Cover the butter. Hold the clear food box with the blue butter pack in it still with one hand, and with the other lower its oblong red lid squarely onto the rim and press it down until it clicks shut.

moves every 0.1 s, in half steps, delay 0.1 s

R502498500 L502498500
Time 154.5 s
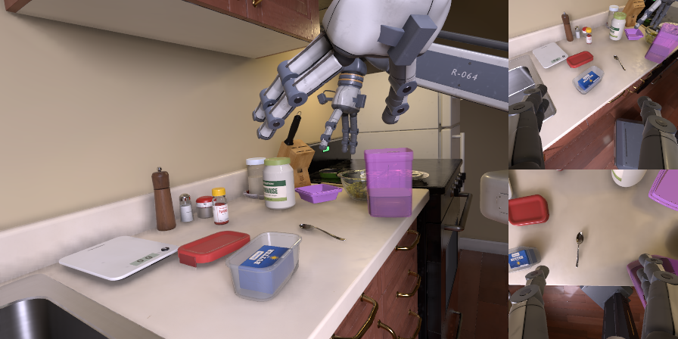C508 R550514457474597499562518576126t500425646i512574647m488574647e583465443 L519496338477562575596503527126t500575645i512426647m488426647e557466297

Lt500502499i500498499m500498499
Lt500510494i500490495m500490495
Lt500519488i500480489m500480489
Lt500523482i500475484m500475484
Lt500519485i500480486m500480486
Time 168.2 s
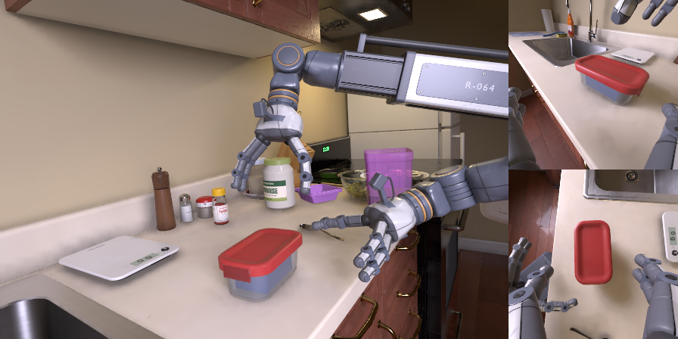C508 R504524397476590464414497551118t500432646i512567647m488567647e542475414 L526550382406531485485500599126t500599628i512401631m488401631e600524373

hold
hold
hold
hold
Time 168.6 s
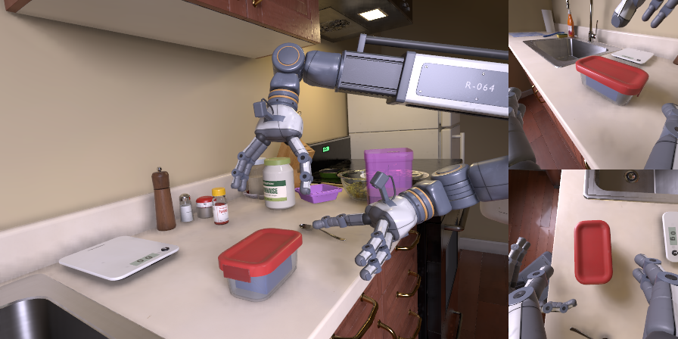C508 R504524397476590464414497551118t500432646i512567647m488567647e542475414 L527550382406531485485500599126t500599628i512401631m488401631e600523373

hold
hold
hold
hold
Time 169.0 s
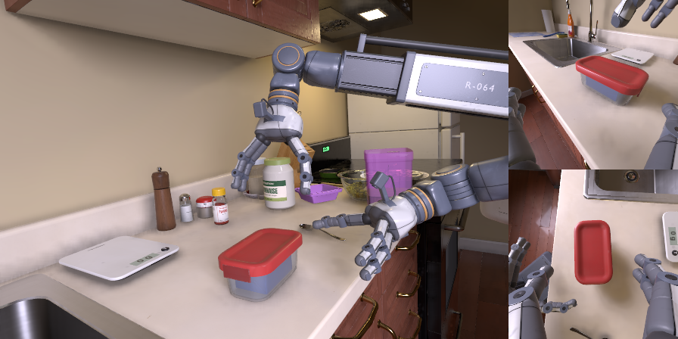C508 R504524396476590464414497551118t500432646i512567647m488567647e542475414 L527550382406531485485500599126t500599628i512401631m488401631e600523373

done
